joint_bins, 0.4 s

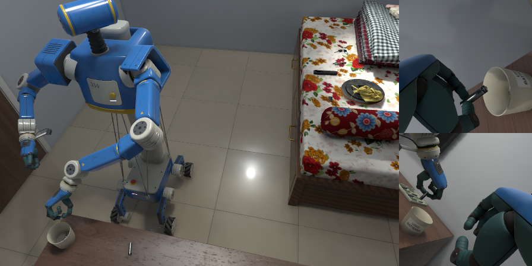R joints -8 62 -15 129 31 -16 24, 498 -212 444, 53 32 -79, 67 41 62, 6, tips 17 32 106, 18 62 108, 6 43 74. L joints 75 39 -90 92 23 -43 39, 669 8 397, 52 22 -82, -54 84 -11, 0, tips 18 -35 106, 19 -55 108, 7 -44 63. Torso joints 649. Base. Camera 1022 735 1429, -65 -21 -73, -24 97 -6

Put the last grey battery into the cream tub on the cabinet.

128 127 128 128 128 127 128 16 128 128 128 128 128 128 128 128 128 131 92 112 76 139 140 108 0 128 128 128 128 128 128 128 128 128 128 128 128 128
